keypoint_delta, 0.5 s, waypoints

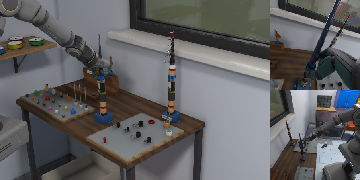R -144 543 1473, -12 89 44, 97 0 26, 24, tips 12 14 104, 13 65 106, 5 37 62. Base. Camera 748, -1 38 92, 100 2 0

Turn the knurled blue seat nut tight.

R536498528454499429408499475t500500500i500500500m500500500 B500500500
